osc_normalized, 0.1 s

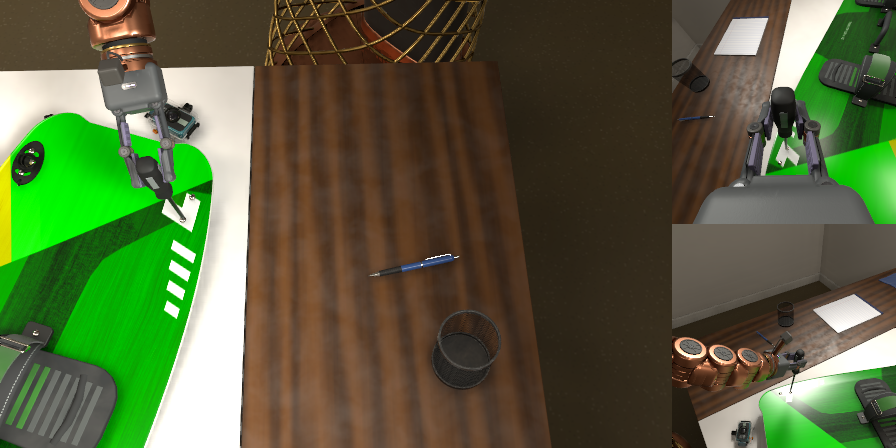R 751 304 220, 47 72 -51, 81 -58 -7, 27. Camera 954 838 1082, -32 -33 -89, -69 72 -1

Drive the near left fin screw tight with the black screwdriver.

[0.002, 0.005, -0.001, 0.016, -0.003, 0.106, 0.98]
